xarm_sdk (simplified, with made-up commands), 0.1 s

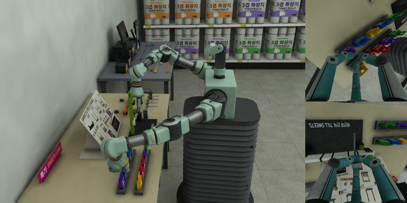R 516 84 204, 2 20 -98, 46 87 19, 7, tips 0 -8 145, 5 1 145, -18 11 146. L 496 558 132, 3 -49 -87, 5 -87 49, 15, tips 0 16 146, 13 -7 146, -13 -8 146. Base. Camera 128 1670 1052, 16 -89 -44, -99 -16 -3
right.set_servo_cartesian([516.0, 84.4, 204.2, 169.1, -4.6, 153.2])
right.set_gripper_position(42)
right.move_thumb(0.0, -7.7, 144.9)
right.move_index(5.4, 1.1, 144.9)
right.move_middle(-18.3, 10.9, 146.1)
left.set_servo_cartesian([496.5, 558.3, 132.0, 150.8, 0.0, 3.5])
left.set_gripper_position(88)
left.move_thumb(0.0, 15.6, 146.5)
left.move_index(13.3, -7.4, 146.4)
left.move_middle(-13.4, -7.5, 146.4)
base.move(0.0, 0.0, 0.0)

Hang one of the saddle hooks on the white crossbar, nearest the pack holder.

right.set_servo_cartesian([516.6, 83.3, 198.5, 169.4, -4.2, 152.6])
right.set_gripper_position(57)
right.move_thumb(0.0, 10.3, 133.9)
right.move_index(-17.6, -9.9, 126.9)
right.move_middle(6.7, -4.2, 130.1)
left.set_servo_cartesian([496.5, 558.2, 132.2, 150.8, 0.0, 3.5])
left.set_gripper_position(91)
left.move_thumb(0.0, 15.7, 146.5)
left.move_index(13.5, -7.7, 146.6)
left.move_middle(-13.6, -7.8, 146.5)
base.move(0.0, -0.2, 0.0)
